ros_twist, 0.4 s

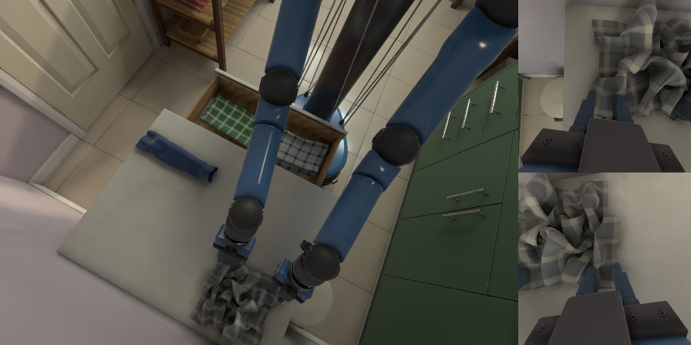R 810 -65 803, 50 3 -87, 6 -100 0, 30. L 824 98 803, 49 -9 -87, -18 -98 0, 32. Base. Camera 765 -55 1521, -30 -6 -95, -45 89 8

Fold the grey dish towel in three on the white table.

right_twist: {linear: {x: 0.000, y: -0.001, z: -0.004}, angular: {x: 0.00, y: 0.00, z: -0.01}}
right_gripper: {position: 0.030}
left_twist: {linear: {x: 0.001, y: -0.001, z: -0.005}, angular: {x: 0.00, y: 0.00, z: -0.01}}
left_gripper: {position: 0.032}
cmd_vel: {linear: {x: 0.000, y: 0.000}, angular: {z: 0.000}}
